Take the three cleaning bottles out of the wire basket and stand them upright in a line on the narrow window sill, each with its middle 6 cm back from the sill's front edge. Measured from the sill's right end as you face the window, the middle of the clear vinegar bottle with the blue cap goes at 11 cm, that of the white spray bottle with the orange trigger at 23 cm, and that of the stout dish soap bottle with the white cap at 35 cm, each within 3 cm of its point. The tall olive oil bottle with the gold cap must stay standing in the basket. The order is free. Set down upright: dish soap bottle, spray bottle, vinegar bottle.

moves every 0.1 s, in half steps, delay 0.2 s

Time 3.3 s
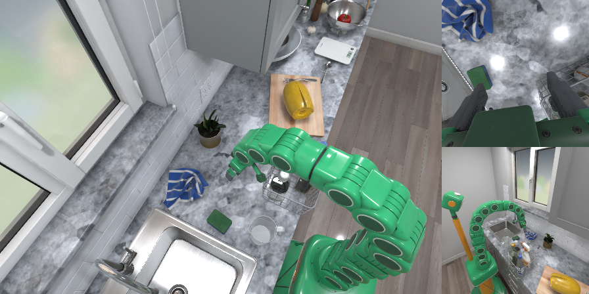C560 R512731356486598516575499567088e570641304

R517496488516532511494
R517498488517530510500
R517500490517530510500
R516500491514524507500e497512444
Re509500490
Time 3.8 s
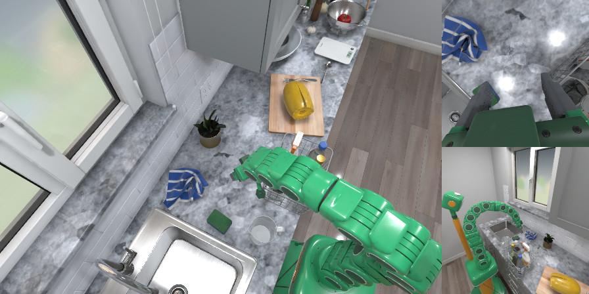C560 R517731353483591537592500539077e571643283

Re516492521
Re521490532
Re522490534
Re521492532
Re521494532
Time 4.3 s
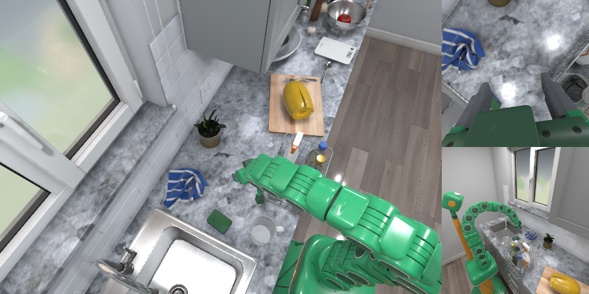C560 R517731353484591539593500538077e575642286

Re522496534
Re522498534
Re520498535
Re521500537
Re521502539
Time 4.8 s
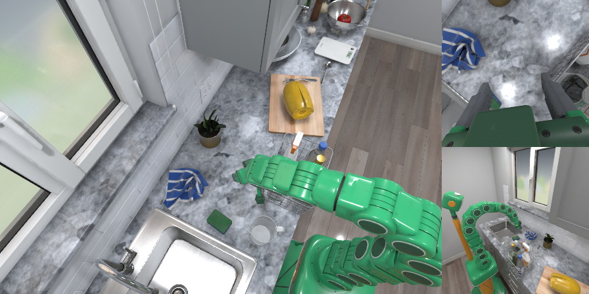C560 R518731353484591539593500538077e581641295

Re520504539
R503500501500504500495e516506530
R512500497507514501500e502502484
R518500492515526504500e487498436
R524500490519530505500
